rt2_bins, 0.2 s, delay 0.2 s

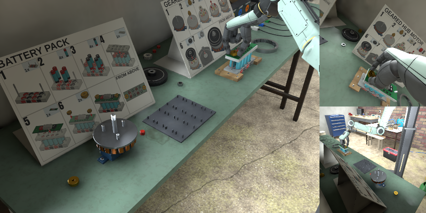R 561 276 101, 0 0 -100, 52 86 0, 9, tips 15 38 148, 24 78 150, 8 54 84, -14 51 74. Base. Camera -537 393 642, 79 12 -60, 14 -99 -1

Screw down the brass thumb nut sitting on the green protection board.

0 128 128 128 128 128 128 221 127 123 129 128 134 128 128 128 128 128 128 128 128 128 128
